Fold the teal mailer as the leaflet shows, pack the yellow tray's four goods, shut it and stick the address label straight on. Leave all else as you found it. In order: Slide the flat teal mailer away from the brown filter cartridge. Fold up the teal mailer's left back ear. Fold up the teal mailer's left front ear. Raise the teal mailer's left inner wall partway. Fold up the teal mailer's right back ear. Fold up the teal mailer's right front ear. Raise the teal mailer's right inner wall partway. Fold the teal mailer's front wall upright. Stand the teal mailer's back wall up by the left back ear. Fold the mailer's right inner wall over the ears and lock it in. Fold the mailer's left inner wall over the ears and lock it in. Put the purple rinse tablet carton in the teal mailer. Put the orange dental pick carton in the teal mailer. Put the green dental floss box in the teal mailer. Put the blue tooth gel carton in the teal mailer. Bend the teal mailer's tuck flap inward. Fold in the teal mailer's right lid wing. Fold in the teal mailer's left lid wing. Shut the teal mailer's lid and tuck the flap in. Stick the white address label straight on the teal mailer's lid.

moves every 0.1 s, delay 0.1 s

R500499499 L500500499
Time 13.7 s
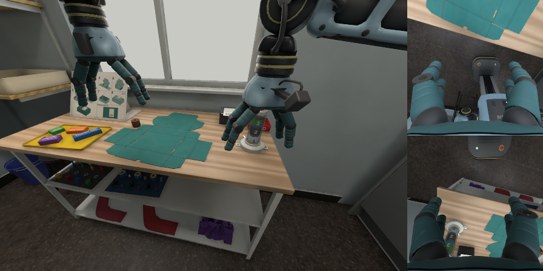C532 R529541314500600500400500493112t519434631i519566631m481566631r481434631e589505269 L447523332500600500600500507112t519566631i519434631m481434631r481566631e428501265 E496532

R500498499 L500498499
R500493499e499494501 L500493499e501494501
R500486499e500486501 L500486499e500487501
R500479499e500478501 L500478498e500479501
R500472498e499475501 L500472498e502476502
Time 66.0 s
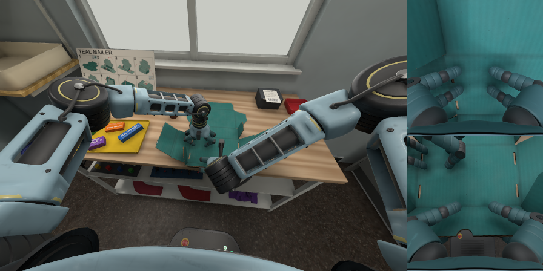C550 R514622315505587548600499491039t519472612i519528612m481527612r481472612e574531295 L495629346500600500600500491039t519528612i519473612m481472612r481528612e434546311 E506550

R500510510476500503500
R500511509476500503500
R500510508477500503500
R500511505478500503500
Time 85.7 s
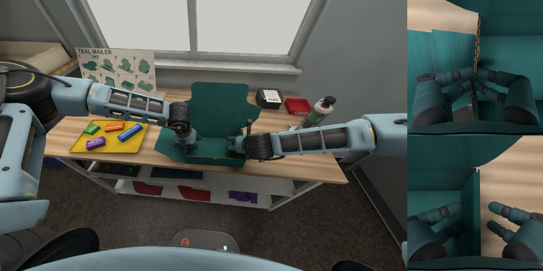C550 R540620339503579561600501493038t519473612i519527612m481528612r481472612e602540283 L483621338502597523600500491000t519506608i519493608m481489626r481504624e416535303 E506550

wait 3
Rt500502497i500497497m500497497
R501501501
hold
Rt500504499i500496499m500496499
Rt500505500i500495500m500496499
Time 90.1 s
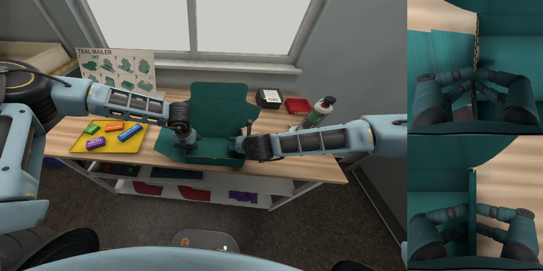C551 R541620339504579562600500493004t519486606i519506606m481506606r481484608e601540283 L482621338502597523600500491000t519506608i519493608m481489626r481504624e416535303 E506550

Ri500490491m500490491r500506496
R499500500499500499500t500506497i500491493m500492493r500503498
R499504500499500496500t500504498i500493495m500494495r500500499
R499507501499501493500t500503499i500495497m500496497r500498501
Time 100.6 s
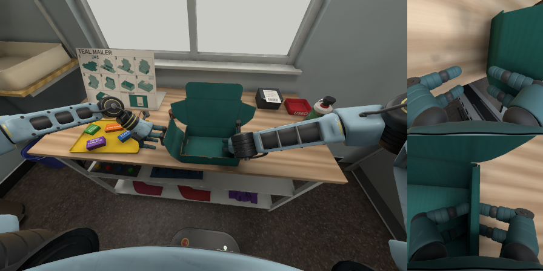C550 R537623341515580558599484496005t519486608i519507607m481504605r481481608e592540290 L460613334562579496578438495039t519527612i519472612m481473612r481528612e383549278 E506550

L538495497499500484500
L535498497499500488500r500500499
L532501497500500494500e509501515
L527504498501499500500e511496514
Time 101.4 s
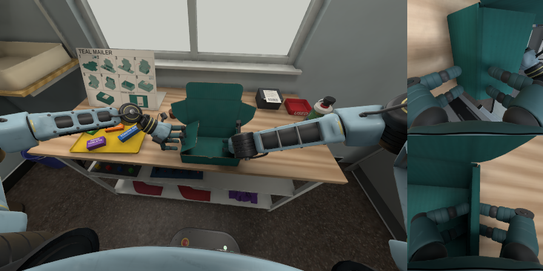C550 R537623341515580558599484496005t519486608i519507607m481504605r481481608e592540291 L479613334568573501573432491039t519527612i519472612m481473612r481526610e388547286 E506550

L504506505516497518500r500503503
L502506505516496518500e512484510
L501506506516496518500r500503503e511490510
L501506506516495518500e511495511
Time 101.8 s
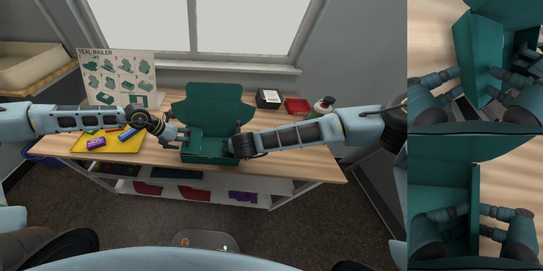C550 R537623341515580558599484496005t519486608i519507607m481504605r481481608e591540291 L480615335552584516585451483039t519528612i519472612m481473612r481527612e392541289 E506550

L501505508516494517500r500502502
L500505508516493517500
L500505509516492516500r500501501
L499505510516492516500
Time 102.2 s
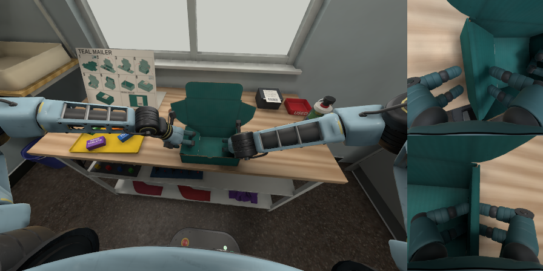C550 R537623341515580558599484496005t519486608i519507607m481504605r481481608e591540291 L480616338532588534594472482039t519528612i519472612m481473612r481529613e397539294 E506550

L499506511516491516500
L499507511516490515500r500499500
L499508512516491513500
L499509512515493509500
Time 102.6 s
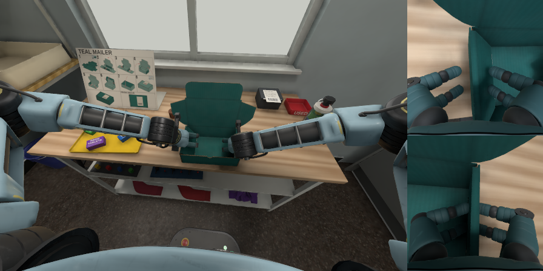C550 R537623341515580558599484496005t519486609i519507607m481504605r481481608e591540291 L480618341513585552599492489039t519528612i519472612m481473612r481529613e406539300 E506550

L498507509510496506500r500499500
L498504506
Lr500499500
hold
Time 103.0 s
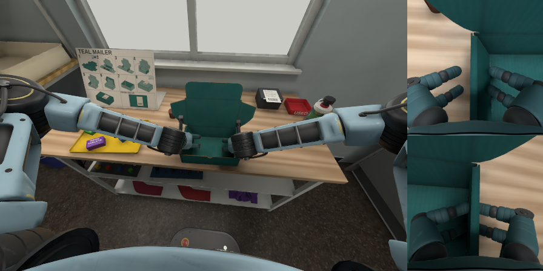C550 R537623341515580558599484496005t519486609i519507607m481504605r481481608e591540291 L479620344505579561600500493039t519528612i519472612m481473612r481528612e410540303 E506550

L498500502501499500500
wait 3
Lt500497498i500503498m500503498
L498501502
Lt500497498i500503498m500503498
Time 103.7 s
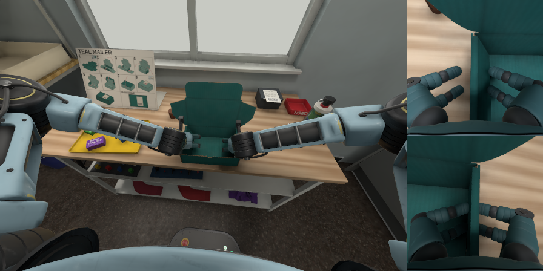C550 R537623341515580558599484496005t519486609i519507607m481504605r481481608e591540291 L479620344505579561600500493036t519526611i519474611m481474610r481528612e410541303 E506550

Lt500497498i500503498m500503498
Lt500497499i500503499m500503499
Lt500496499i500503499m500504499
Lt500495500i500505500m500505500
Lt500495500i500505500m500505500
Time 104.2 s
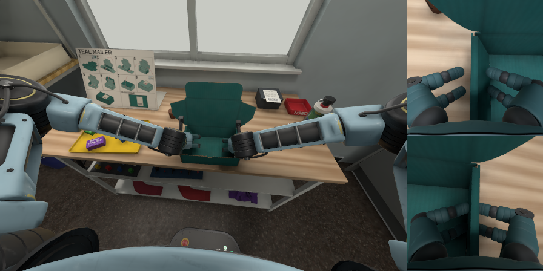C550 R537623341515580558599484496005t519486609i519507607m481504605r481481608e591540291 L479620344504579561600500493028t519522609i519477609m481478609r481528612e410541303 E506550

Lt500495500i500505500m500505500
Lt500495500i500505500m500505500
Lt500497500i500505500m500505500
Lt500501500i500505500m500505500
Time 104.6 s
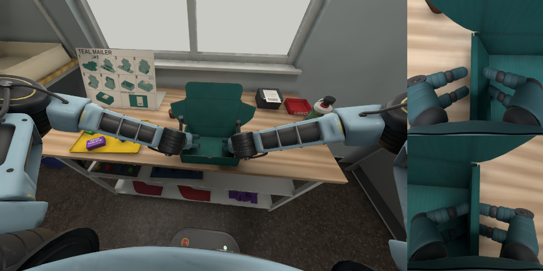C550 R537623341515580558599484496005t519486609i519507607m481504605r481481608e591540291 L479620344504579561600500493017t519516609i519483609m481484609r481528612e410541303 E506550

Li500505500m500505500
Li500505500m500505500
Li500505500m500499500
Lt500497498i500503498m500503498r500495498
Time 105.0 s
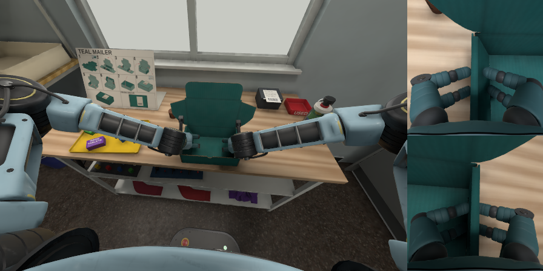C550 R537623341515580558599484496005t519486609i519507607m481504605r481481608e591540291 L479620344504579561600500493014t519518609i519488610m481488609r481528612e410541303 E506550

Lt500492495i500508493m500509493r500487494
Lt500488492i500514487m500515488r500479489
L500500500t500489492i500515486m500515487r500480488
Lt500490493m500514488r500483490
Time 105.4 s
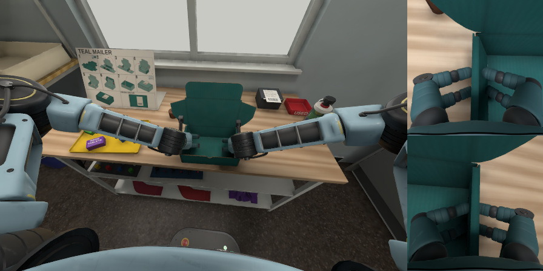C550 R537623340515580558599484496005t519486609i519507607m481504605r481481608e591539290 L479620344504579561600500493009t519515607i519490608m481490608r481523610e410541302 E506550

L501500499i500514488r500485491
L501501499t500491494
Lt500492495r500488493
L502501498
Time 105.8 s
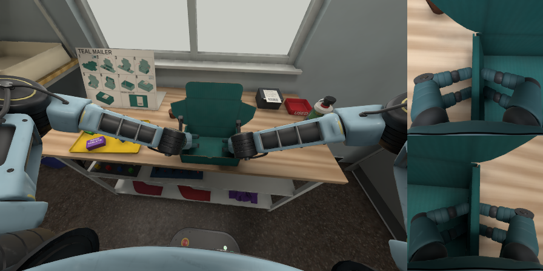C550 R537623340515580558599484496005t519486608i519507607m481504605r481481608e592539290 L479621344504579562600500493006t519513606i519491607m481491607r481518609e410541302 E506550

Lm500512490r500492495
hold
L502502498
hold
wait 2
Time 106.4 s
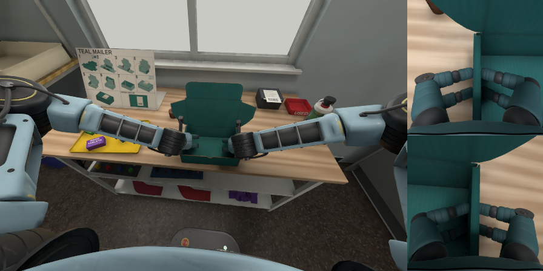C550 R537623340515580558599484496005t519486609i519507607m481504605r481481608e592540290 L479621344504579562600500493005t519513606i519492607m481492606r481516608e410541302 E506550

L503501498
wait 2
L502501498
hold
L502500498
hold
L501500499t500493496m500512490r500494496
hold
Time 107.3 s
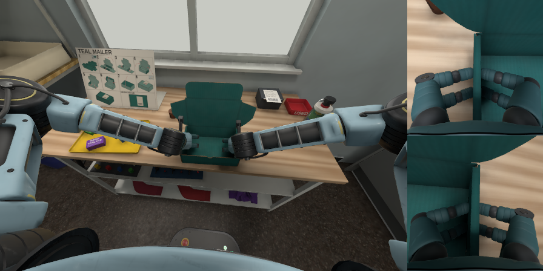C550 R537623340515580558599484496005t519486609i519507607m481504605r481481608e592539290 L479621344504579562600500493004t519513606i519492607m481492606r481516608e410541302 E506550

hold
L502499498
hold
hold
L502502499500500501500
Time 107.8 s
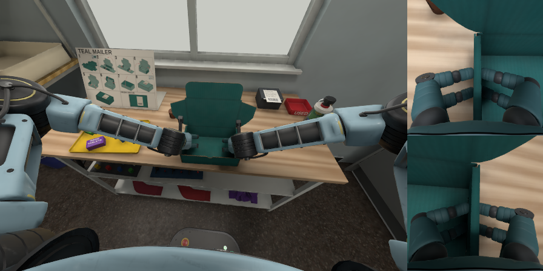C550 R537623340515580558599484496005t519486609i519507607m481504605r481481608e592539290 L479621344504579562600500493004t519513606i519493607m481493606r481515608e410541302 E506550

L501504500500500503500
L501506500500499503500
L500508500500499503500
L500507500499499503500
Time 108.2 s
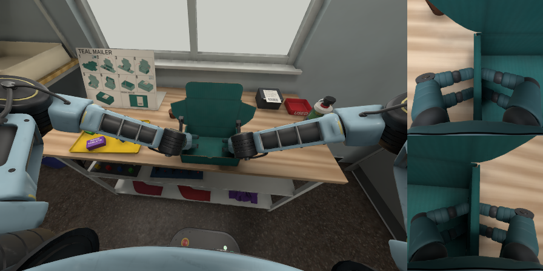C550 R537623341515580558599484496005t519486609i519507607m481504605r481481608e592540291 L479621345503578562600502493004t519513606i519493606m481493605r481515608e411541303 E506550

Li500511489m500510492r500495498
L501505499t500493495i500511491r500492494
L501504499
hold
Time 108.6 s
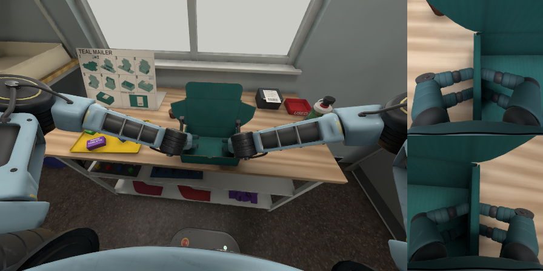C550 R537623341515580558599484496005t519486609i519507607m481504605r481481608e591540291 L478621345501578562600504493003t519513606i519493606m481494605r481515608e412541304 E506550

hold
L501505499500500503500t500494496i500510492m500509493r500494496
L501507500500500505500t500496498i500508494m500507495r500497498
L501509500500500505500t500497498i500506495m500505496r500499499e514500506
L501512501499499504500t500498499i500505496m500504497r500500499
